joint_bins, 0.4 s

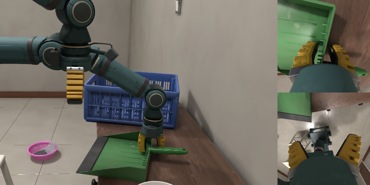R joints -11 18 2 112 -24 57 27, 480 -144 292, 0 0 -100, 0 -100 0, 87. L joints -18 84 -31 42 13 61 80, 721 46 25, 0 0 -100, 96 -29 0, 32. Torso joints 121. Camera 520 -802 522, 16 93 -32, 99 -15 6

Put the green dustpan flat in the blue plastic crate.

128 128 128 128 128 128 128 254 128 128 128 128 128 128 128 0 128
